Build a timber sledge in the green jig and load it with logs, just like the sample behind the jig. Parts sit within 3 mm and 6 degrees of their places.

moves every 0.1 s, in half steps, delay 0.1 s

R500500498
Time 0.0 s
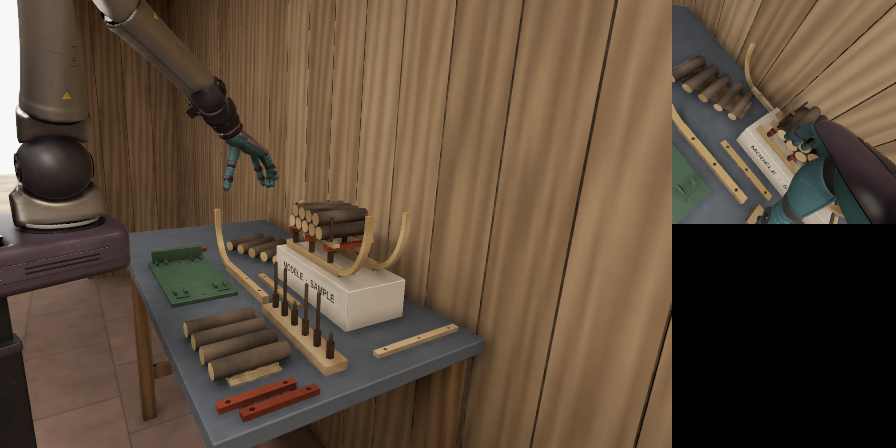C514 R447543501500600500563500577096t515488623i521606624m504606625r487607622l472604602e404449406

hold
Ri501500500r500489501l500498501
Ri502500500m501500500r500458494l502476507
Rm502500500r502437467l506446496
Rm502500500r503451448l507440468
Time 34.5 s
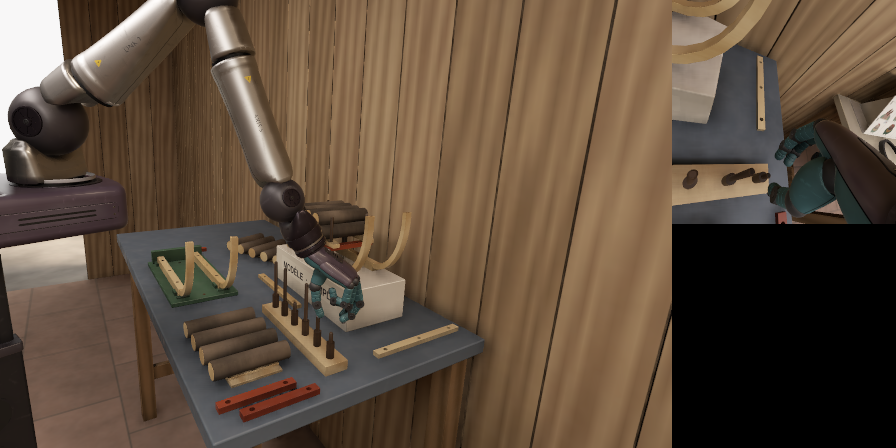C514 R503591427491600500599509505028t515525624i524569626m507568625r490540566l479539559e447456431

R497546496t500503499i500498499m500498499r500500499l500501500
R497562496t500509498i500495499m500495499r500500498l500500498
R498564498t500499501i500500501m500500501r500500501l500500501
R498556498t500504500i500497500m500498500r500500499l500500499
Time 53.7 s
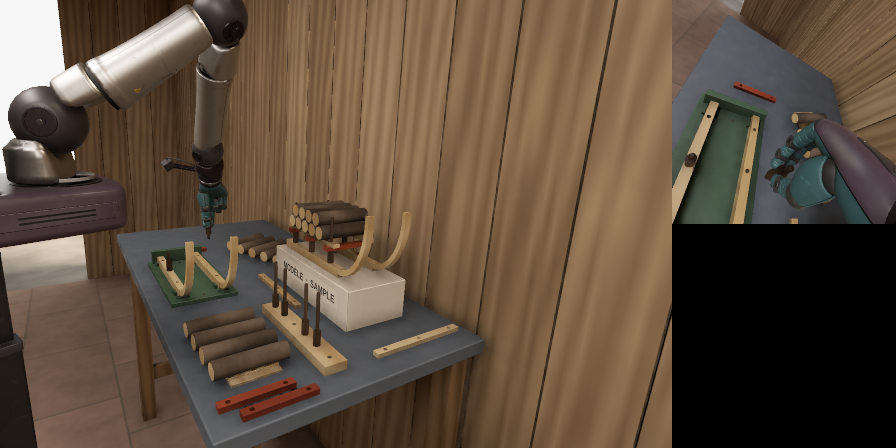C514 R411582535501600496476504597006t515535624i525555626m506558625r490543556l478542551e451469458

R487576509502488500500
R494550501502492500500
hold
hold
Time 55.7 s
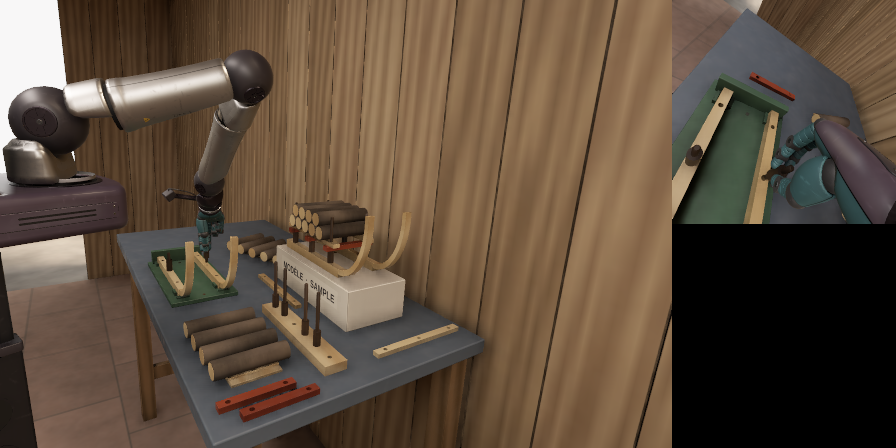C514 R409598537501600497469503595006t515535624i524555625m506558625r490543556l478542551e457486459

R500510498
R498510498
R498512498
R498512498
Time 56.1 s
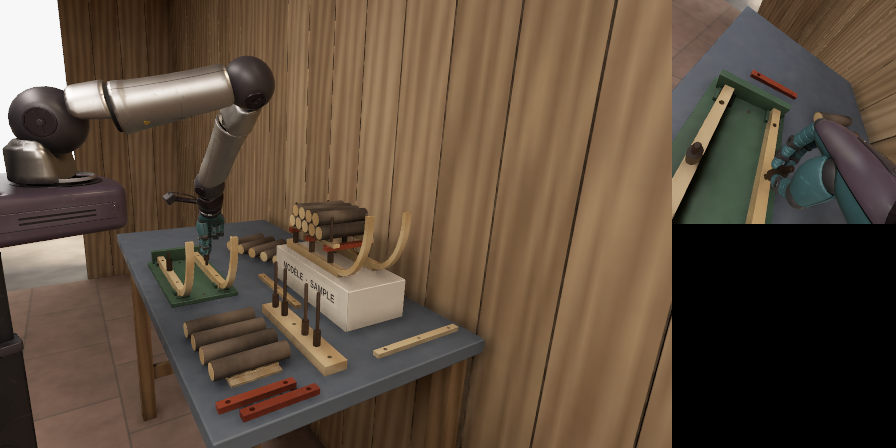C514 R409600537501600497469503595006t516535624i524555625m506558625r490543556l478542551e458488459

R500512498
R500510498
R500510498
R500508498
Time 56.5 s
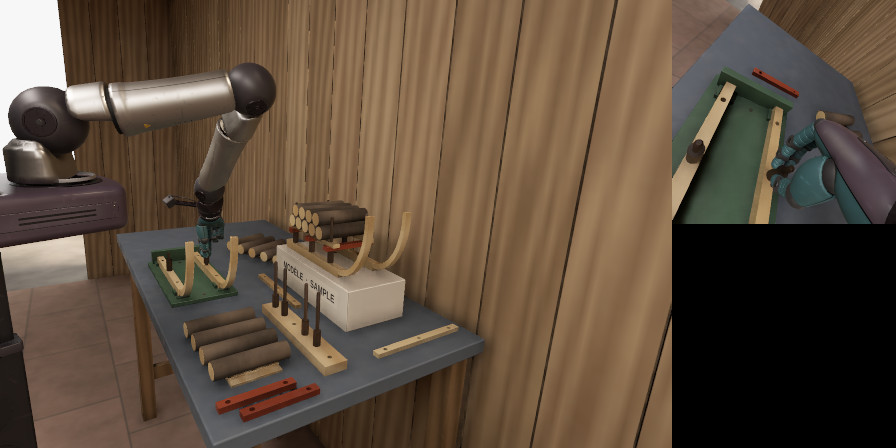C514 R409602537501600497469503595006t516535624i524555625m506558625r490543556l478542551e459491459

hold
hold
hold
Rt502511497i499494498m500495498
R500496498t501504499i500498499m500498499
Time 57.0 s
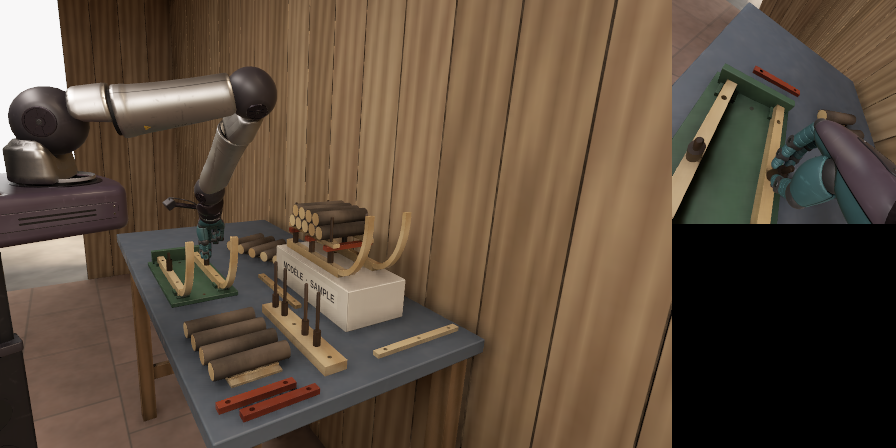C514 R409603537501600497469503595006t516535624i524555625m506558625r490543556l478542551e459492459

Rt500499500i500501500m500501500
R498492498t500497500i500503500m500503500
R498484498t500495500i500505500m500505500
R500468498t500491500i501513500m500510500r500498504l501498502
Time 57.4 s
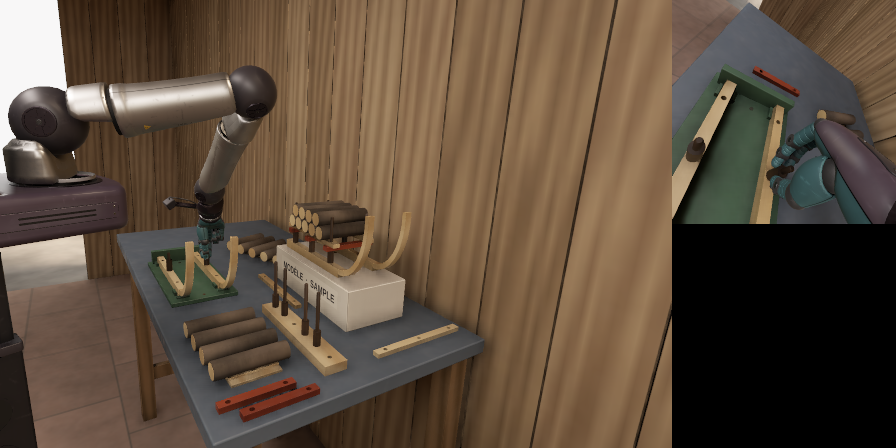C514 R409602537501600497469503595012t515533624i524558626m506561625r490543556l478542551e458491459

R501444496500504500500t500494500i499510500m500507500r500499504l500499503
R505420493500510500500r500498507l501498506e474408491
R516408480498518500500i499501500r500500504e470398471
R530408465498524500500r500500503l500500502e471398449
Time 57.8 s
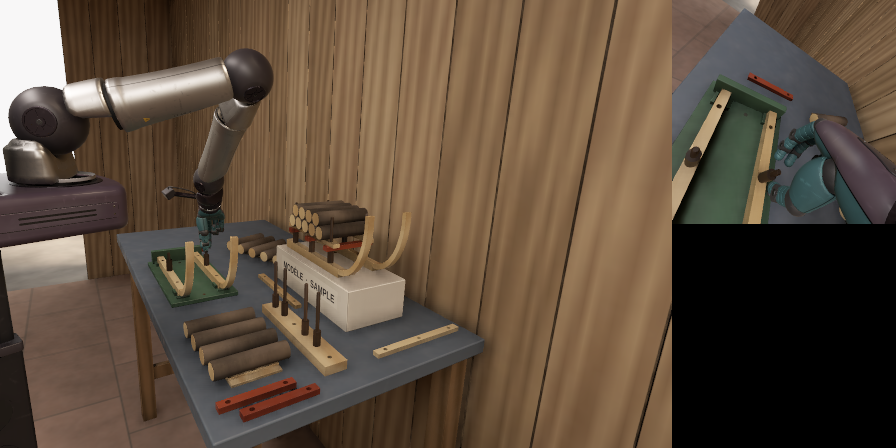C514 R410592536501600497473503596027t515526624i523568625m506568625r490541562l479540556e455477456

R550418445498530500500r500500502l500500502e474410424
R567430429498534500500r500500502e474416409
R579446417498536500500m501499500
R586456411498536500500r500499501l500500501
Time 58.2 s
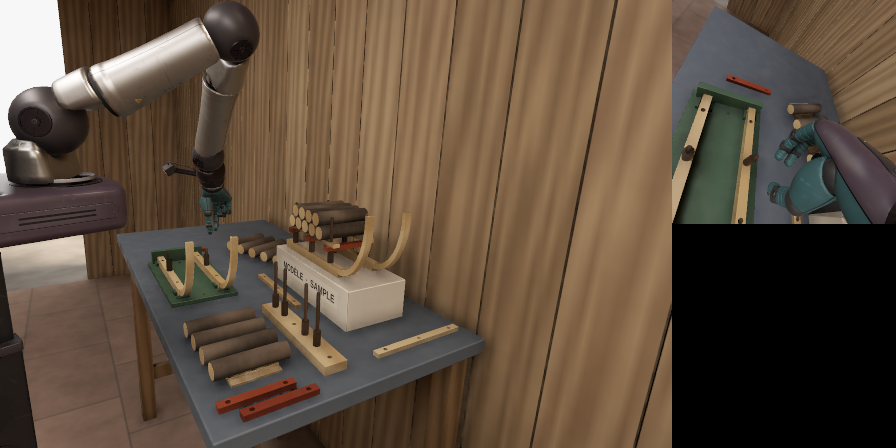C514 R419577526500600496491504600028t515526624i523568626m506568625r490541565l479539558e451462440

R589468406498536500500r500499501
R591474406498536500500
R591482404496536501500
R591484404496536501500e447448441
